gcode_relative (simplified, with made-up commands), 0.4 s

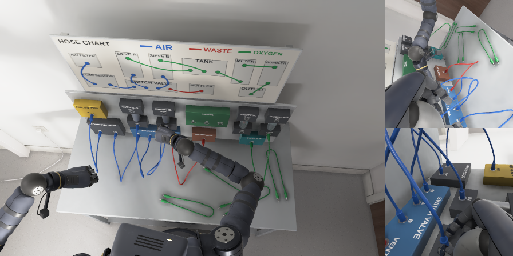R 620 -87 217, 72 -16 -68, 21 98 -1, 2, tips 16 33 124, 16 55 125, 7 45 63, -10 43 56, -22 42 51. L 406 226 369, 42 -8 -90, 18 98 0, 18, tips 15 -23 125, 15 -71 125, 6 -43 74, -10 -41 66, -21 -39 60. Base. Camera 54 -120 1442, 41 -7 -91, -18 -98 -1

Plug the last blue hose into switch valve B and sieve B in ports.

T1 G91 G1 X0.0 Y0.0 Z0.0 A0.0 B0.0 C0.0 S7.3
T1 M100 (thumb) -3.2 -26.0 8.5
T1 M100 (index) -5.0 27.0 11.1
T2 G91 G1 X0.0 Y0.0 Z0.0 A0.0 B0.0 C0.0 S18.3
